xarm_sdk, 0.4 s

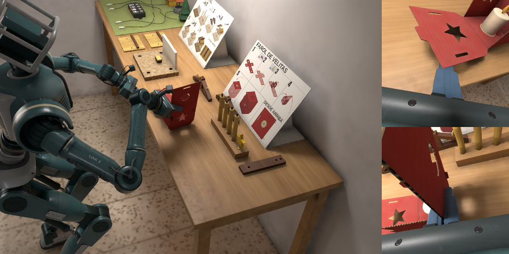R 557 -134 127, 81 19 -56, 11 -98 -18, 1. L 493 96 39, 70 -41 -58, -50 -87 1, 0. Base. Camera 96 -1240 1025, 33 70 -64, 91 -40 3
right.set_servo_cartesian([557.3, -134.0, 127.0, -162.7, -53.9, -8.0])
right.set_gripper_position(9)
left.set_servo_cartesian([493.4, 96.2, 38.7, 179.0, -54.4, -28.9])
left.set_gripper_position(0)
base.move(0.0, 0.0, 0.0)

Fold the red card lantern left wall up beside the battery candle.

right.set_servo_cartesian([556.0, -122.4, 128.4, -171.4, -54.7, -1.0])
right.set_gripper_position(0)
left.set_servo_cartesian([515.0, 75.3, 78.6, 179.1, -54.4, -42.6])
base.move(-0.1, 0.0, 0.0)
